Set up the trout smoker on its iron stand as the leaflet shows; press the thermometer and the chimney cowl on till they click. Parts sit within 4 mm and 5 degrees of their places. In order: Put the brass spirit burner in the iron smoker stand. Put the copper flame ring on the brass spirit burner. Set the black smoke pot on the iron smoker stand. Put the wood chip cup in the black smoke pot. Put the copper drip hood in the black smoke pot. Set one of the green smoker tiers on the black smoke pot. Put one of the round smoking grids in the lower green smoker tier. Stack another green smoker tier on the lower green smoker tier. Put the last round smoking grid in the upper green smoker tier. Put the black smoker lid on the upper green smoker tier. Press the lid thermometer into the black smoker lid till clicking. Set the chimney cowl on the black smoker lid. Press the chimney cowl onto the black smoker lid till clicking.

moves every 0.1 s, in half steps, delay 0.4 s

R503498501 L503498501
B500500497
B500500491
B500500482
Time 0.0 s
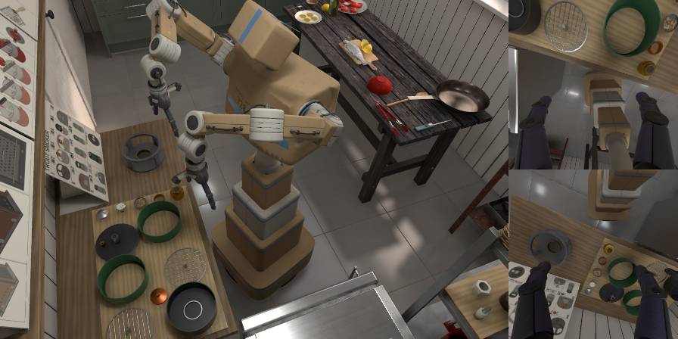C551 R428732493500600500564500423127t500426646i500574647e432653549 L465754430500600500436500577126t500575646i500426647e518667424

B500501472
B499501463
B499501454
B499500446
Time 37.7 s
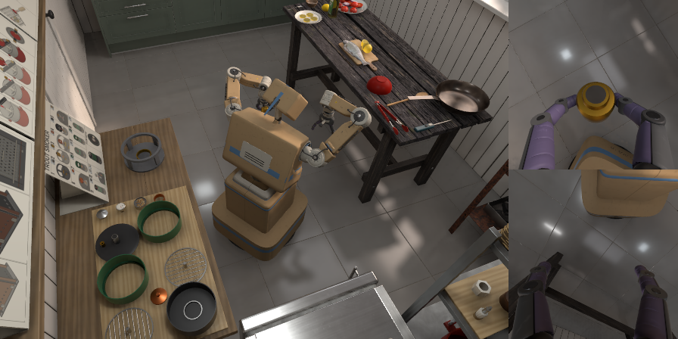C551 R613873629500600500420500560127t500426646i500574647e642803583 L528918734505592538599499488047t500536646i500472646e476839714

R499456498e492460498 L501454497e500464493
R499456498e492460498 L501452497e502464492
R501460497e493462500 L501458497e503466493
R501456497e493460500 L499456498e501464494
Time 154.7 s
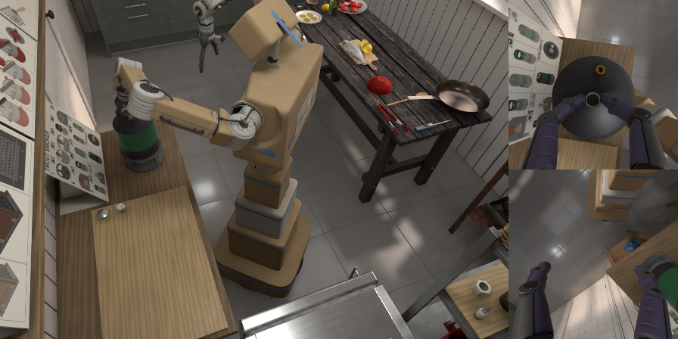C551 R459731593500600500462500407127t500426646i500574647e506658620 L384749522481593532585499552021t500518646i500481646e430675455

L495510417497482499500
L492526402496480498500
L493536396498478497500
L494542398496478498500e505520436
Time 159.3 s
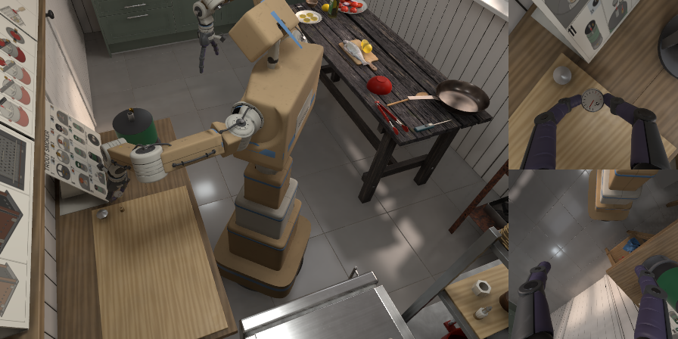C551 R459731593500600500462500407127t500426646i500574647e506658620 L378788455474595514546500589028t500522645i500477646e436697415

L513420573
L513420573499504498500
L513422573
L513422573500502500500
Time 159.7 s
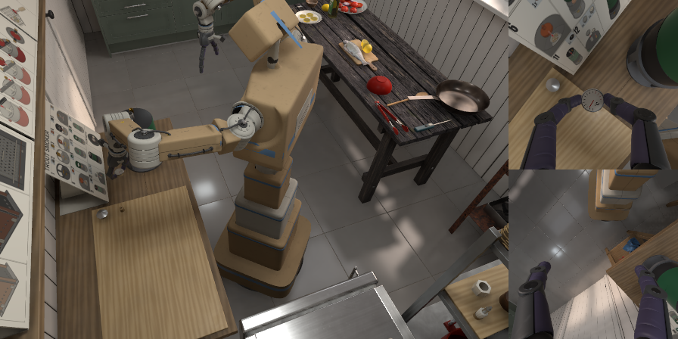C551 R459731593500600500462500407127t500426646i500574647e506658619 L380772470474595514548500588028t500522645i500477646e434688422

L513428576500504500500
L514432582500504500500
L516442588500504500500e510456587
L515452591500504500500e515462591
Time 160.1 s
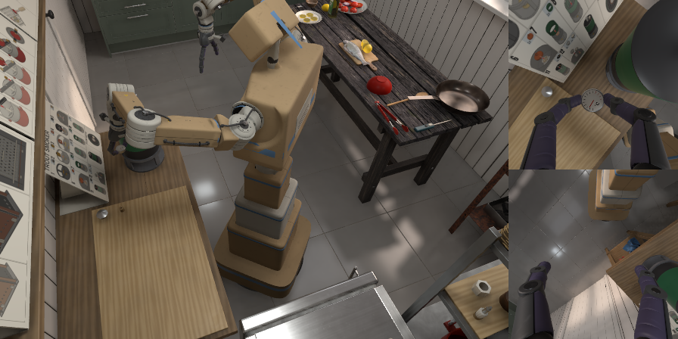C551 R459731593500600500462500407127t500426646i500574647e506658619 L382755486475596515550500586028t500522645i500477646e432679433

L515468594500504500500
L516486593500504500500
L515496579
L511500555501502502500
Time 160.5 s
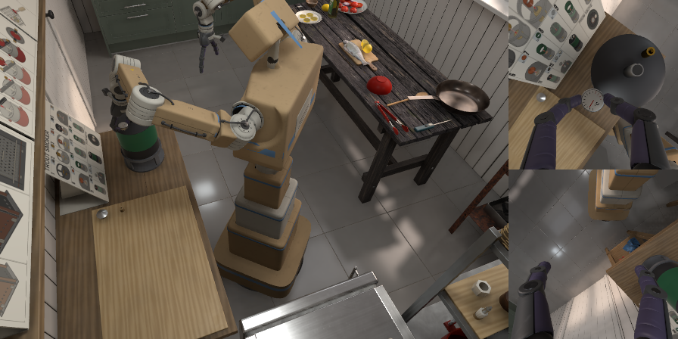C551 R459731593500600500462500407127t500426646i500574647e506658619 L384742503476596516553500585028t500522645i500477646e433670448

L506500527
L504498507
hold
hold
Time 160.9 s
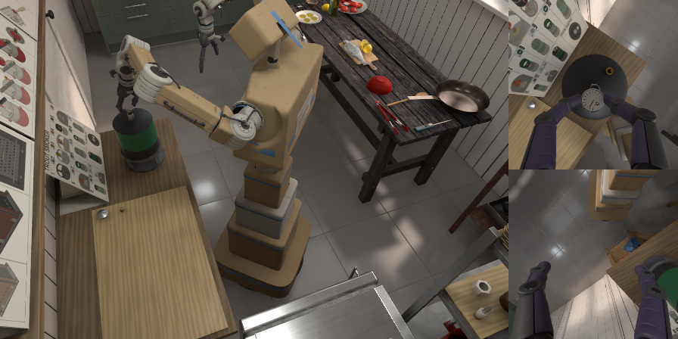C551 R459731593500600500462500407127t500426646i500574647e506658619 L386738522476596516555500584028t500522645i500477646e436668467

hold
hold
hold
L504498495
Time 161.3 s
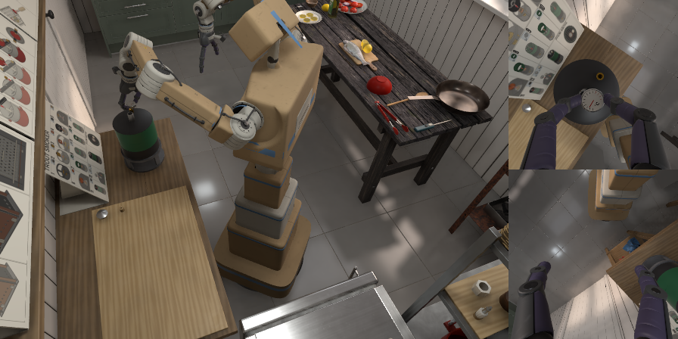C551 R459731593500600500462500407127t500426646i500574647e506658619 L387738526476596516555500583028t500522645i500477646e436668470

hold
L503498498
hold
hold
L492502517
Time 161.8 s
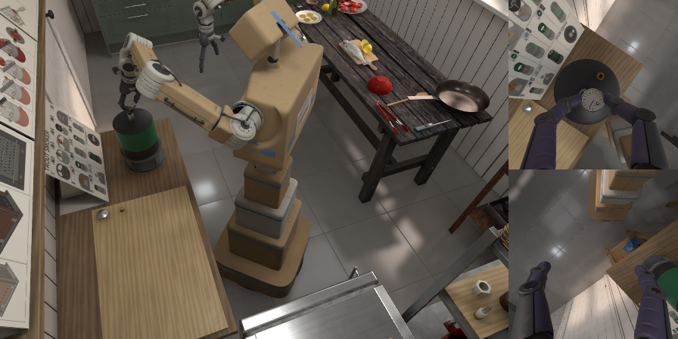C551 R459731593500600500462500407127t500426646i500574647e506658619 L387738526476596516555500583028t500522645i500477646e436668470

L481506537
L477512544
L480516538
L488524522
L499530506
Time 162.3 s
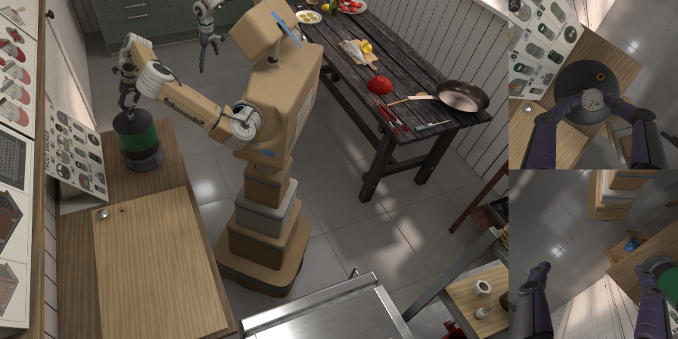C551 R459731593500600500462500407127t500426646i500574647e506658619 L386738527476596516555500583028t500522645i500477646e436669472

L503530498
L504528495
L502524496
L503528498
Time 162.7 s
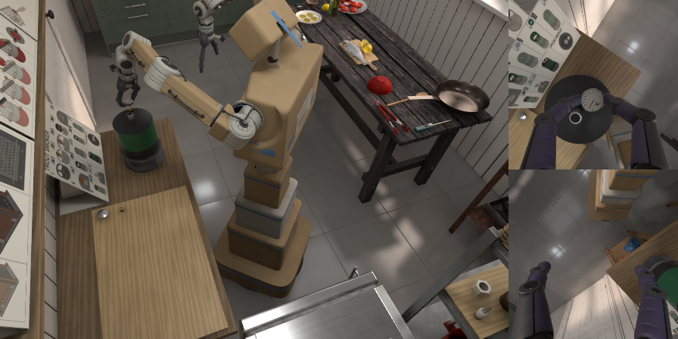C551 R459731593500600500462500407127t500426646i500574647e506658619 L381743535476596516555500583028t500522645i500477646e438675484

L503520498
hold
hold
hold
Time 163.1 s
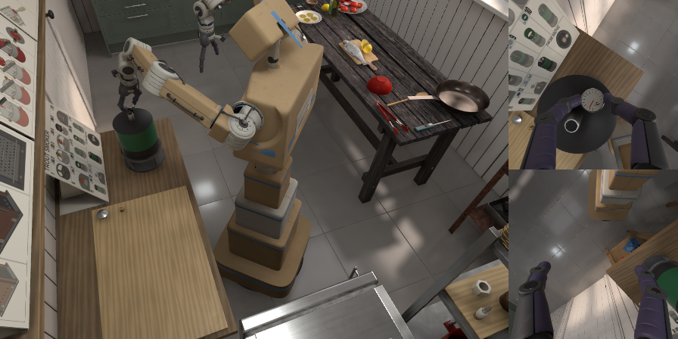C551 R459731593500600500462500407127t500426646i500574647e506658619 L381748535476596516555500583028t500522645i500477646e436677483

L503498498
L503488498
hold
L503490498
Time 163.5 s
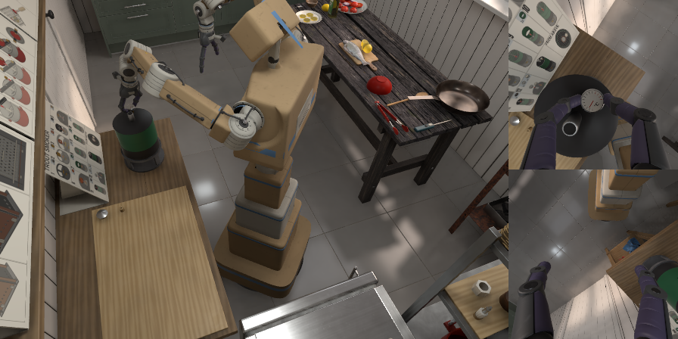C551 R459731593500600500462500407127t500426646i500574647e506659619 L381750535476596517555500583028t500521645i500477646e435678483

hold
hold
hold
L504500495t500477490i500535483
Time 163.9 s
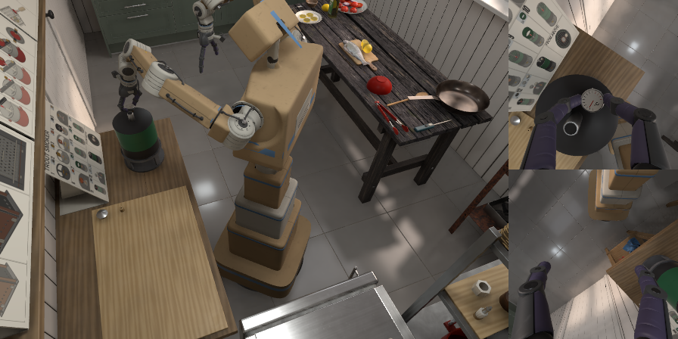C551 R459731593500600500462500407127t500426646i500574647e506659619 L381749535476596516555500583028t500522645i500477646e436677483

L504502495t500492497i500513496
Lt500501500i500499500
L505498497t500503500i500497500
Lt500504500i500496500
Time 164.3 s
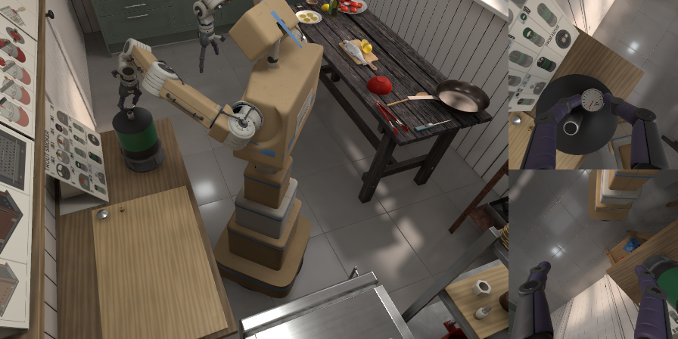C551 R459731593500600500462500407127t500426646i500574647e506658619 L381749535476596516555500583028t500522645i500477646e436677483

L505492497t500517500i500483500
L504474495t500521501i500480500
L501458487500498500500t500516501i500484500
L496460462501492502500t500507500i500493500
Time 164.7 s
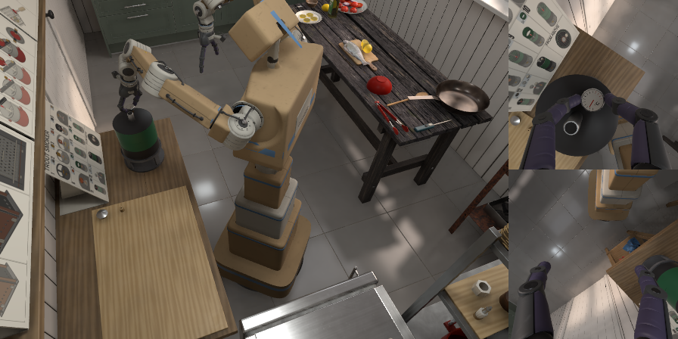C551 R459731593500600500462500407127t500426646i500574647e506658619 L381749535476596516555500583034t500525645i500474646e436677482

L490470435502488503500
L485478409502484503500
L480488395502480503500
L479504394503478505500
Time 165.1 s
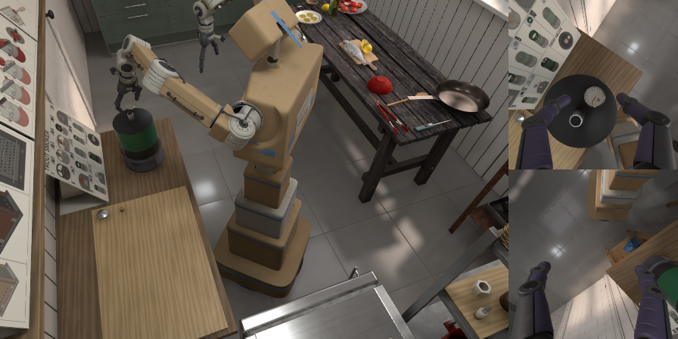C551 R459731593500600500462500407127t500426646i500574647e506658619 L381744534475596516554500584072t500545646i500456647e437675482

L481522400502480506500
L481536404501482504500
L481546404501482504500
L484556412501482504500
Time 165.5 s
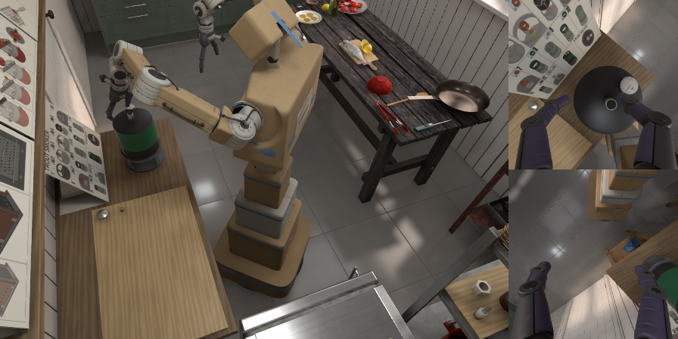C551 R459731593500600500462500407127t500426646i500574647e506658620 L376740514470594515543500590074t500546646i500455647e434671466

L485564416501482504500
L485572421501484504500
L486576425501486504500
L485576428501486504500
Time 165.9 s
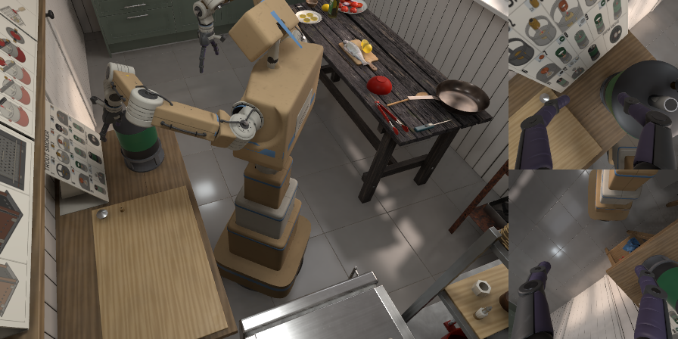C551 R459731593500600500462500407127t500426646i500574647e506658619 L372749494465593511530500595074t500546646i500455647e431674447

L486574430501486504500
L487576427501484504500e498558465
L486574430502484506500
L486574430502486506500
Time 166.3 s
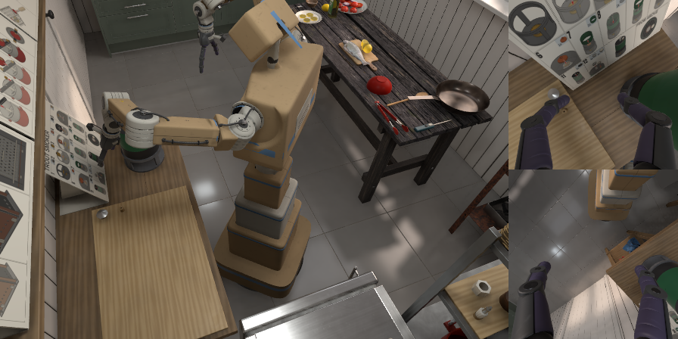C551 R459731593500600500462500407127t500426646i500574647e506658619 L368765477462592508519500598074t500546646i500455647e430684434

L487574427501486504500
L487574427499486506500e505554479
L487572431499486506500e505556487
L490560442501488504500
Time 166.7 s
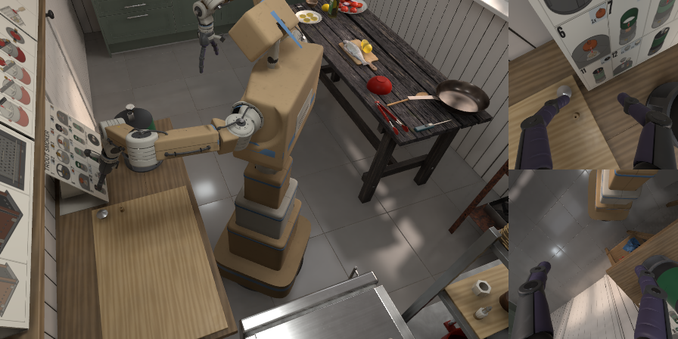C551 R459731593500600500462500407127t500426646i500574647e506658620 L364782461458591503508500600074t500546646i500455647e431695426

L493542461501492504500
L498518482
hold
hold
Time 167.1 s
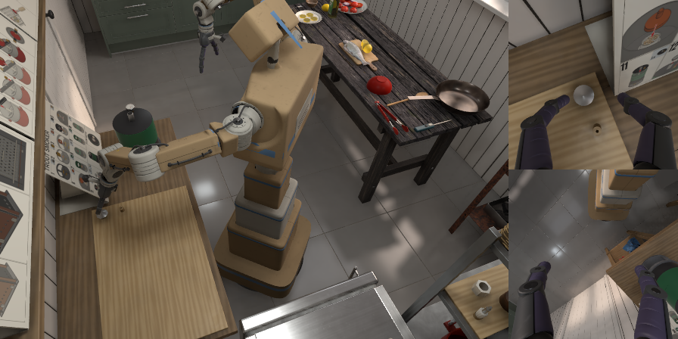C551 R459731593500600500462500407127t500426646i500574647e506658620 L361798445456590498497500600074t500546646i500455647e432705421

hold
hold
hold
hold
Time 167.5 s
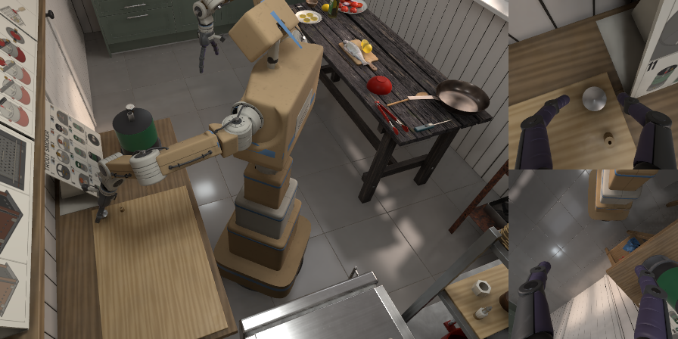C551 R459731593500600500462500407127t500426646i500574647e506658620 L360803442455589497495500600074t500546646i500455647e433709420

L503494505
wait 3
L504520499t500488500i500512500
L504540499
L503530501t500488500i500512500
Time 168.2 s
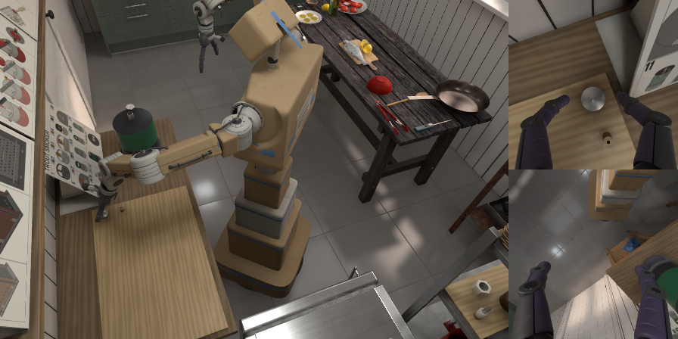C551 R459731593500600500462500407127t500426646i500574647e506658620 L360802442455589498495500600074t500546646i500455647e433709421

Lt500488500i500512500
Lt500488500i500512500
Lt500497500i500505499
Lt500496498i500509497
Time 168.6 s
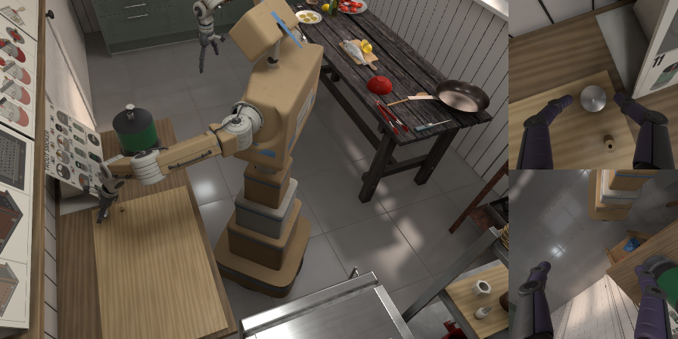C551 R459731593500600500462500407127t500426646i500574647e506658620 L360807442455589497495500600057t500537646i500463647e432712422

hold
L503492501t500493498i500510498
L504470502t500492499
L503446505
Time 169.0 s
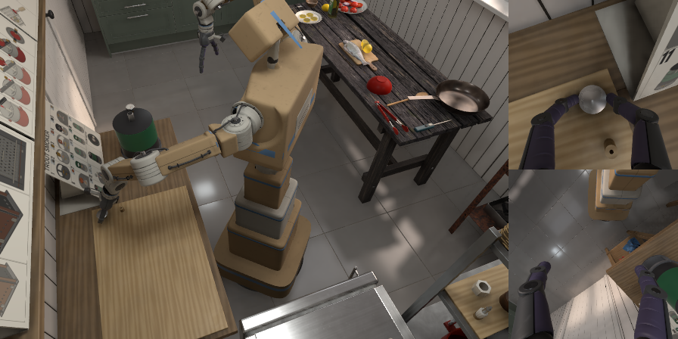C551 R459731593500600500462500407127t500426646i500574647e506658620 L360809442455589498495500600041t500528647i500471648e432713422

L510432522500504500500t500493499
L518430541500510500500
L522428558500514500500
L525426570499518498500
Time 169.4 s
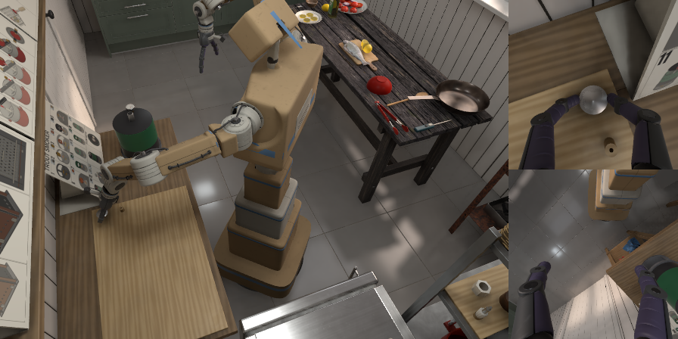C551 R459731593500600500462500407127t500426646i500574647e506658620 L360806442455589497495500600040t500528646i500472647e432711422

L527422576499520498500
L526424579499520498500
L526424579500520500500
L528424578500520500500
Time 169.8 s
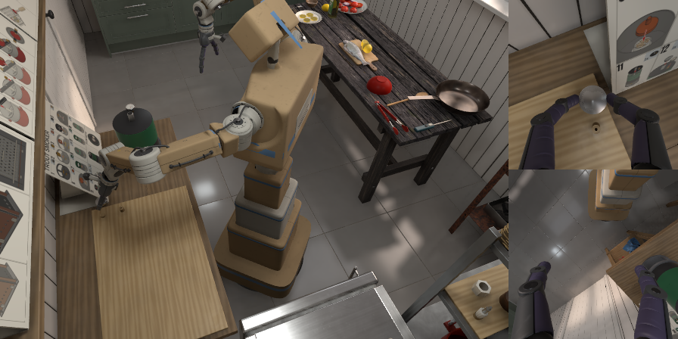C551 R459731593500600500462500407127t500426646i500574647e506658620 L363792450454589501501500600039t500528646i500472647e433704419

L529422579499520498500e491456537
L527424576499520498500e492454542
L527424576500520500500e495456542
L527426576502520499500
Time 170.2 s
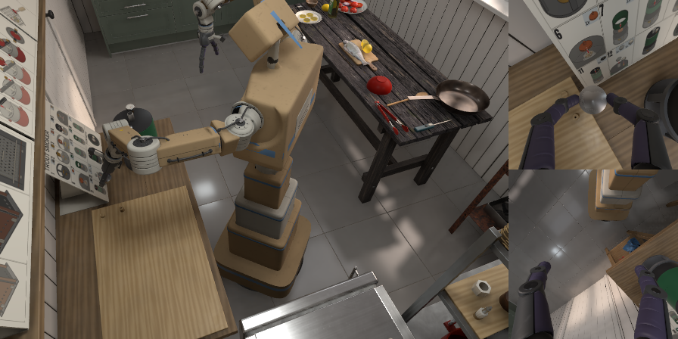C551 R459731593500600500462500407127t500426646i500574647e506658619 L367777466455589507515500599039t500528646i500472647e432696422

L528428578501520497500
L529428582499520498500
L530438584500522500500
L532446587500522500500
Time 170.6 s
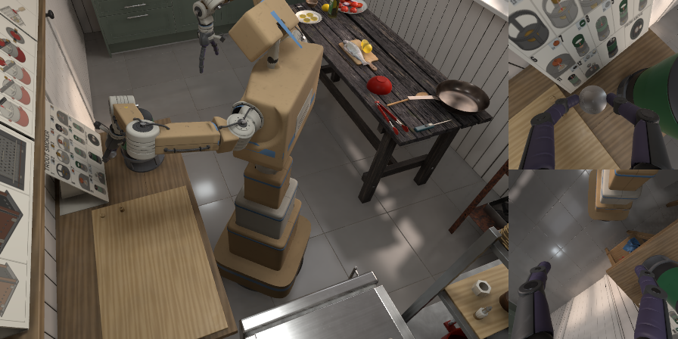C551 R459731593500600500462500407127t500426646i500574647e506658619 L372761483456589514530500595039t500528646i500472647e431687429

L534458593500524500500
L533474591500524500500
L527488576500520500500
L521494556500516500500
